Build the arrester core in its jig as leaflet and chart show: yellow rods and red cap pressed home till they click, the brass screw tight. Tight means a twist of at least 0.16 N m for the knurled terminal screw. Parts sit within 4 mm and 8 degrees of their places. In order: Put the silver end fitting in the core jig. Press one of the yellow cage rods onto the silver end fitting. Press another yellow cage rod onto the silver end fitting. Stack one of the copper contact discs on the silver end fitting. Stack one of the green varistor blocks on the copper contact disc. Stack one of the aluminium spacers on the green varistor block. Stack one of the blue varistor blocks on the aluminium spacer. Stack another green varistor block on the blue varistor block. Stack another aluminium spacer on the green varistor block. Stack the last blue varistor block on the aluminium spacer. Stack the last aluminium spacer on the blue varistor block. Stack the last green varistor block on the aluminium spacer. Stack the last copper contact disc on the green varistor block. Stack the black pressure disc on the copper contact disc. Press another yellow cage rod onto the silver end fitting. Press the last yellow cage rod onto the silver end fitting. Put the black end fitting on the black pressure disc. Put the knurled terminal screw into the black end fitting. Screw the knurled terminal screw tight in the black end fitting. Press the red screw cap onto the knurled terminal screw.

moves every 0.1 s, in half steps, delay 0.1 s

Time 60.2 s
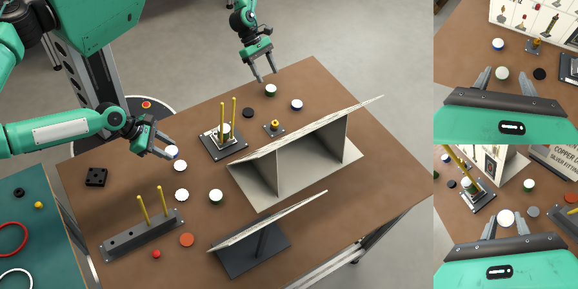C556 R470743411570571491489499401041e350679372 L548753495545571445422500437063e533678610

R575496591499566499500e714558529 L500520503
R576498598499570499500e729560556 L499512501
R571498598499570499500e722552584
R566498597500568500500e710516607
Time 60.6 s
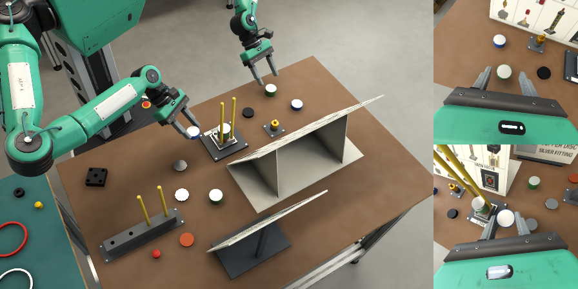C556 R486743429559571461445500417041e390691377 L549756495545571445423500437063e534679610

R561498591499562501500e689470613
R550496571497550500500e646448602
R537500545497536500500e593454575
R524502513500522500500e547466541
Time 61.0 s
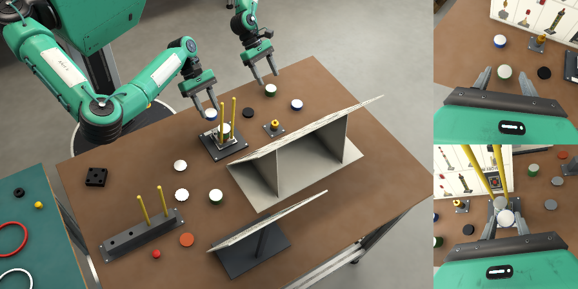C556 R498743446539570440416500445041e429689398 L549756495545571445423500437063e534679610

R517504492500510500500e521476519
R512504481e503480500 L496498498
R509504483e499482496
R503500489e500490500
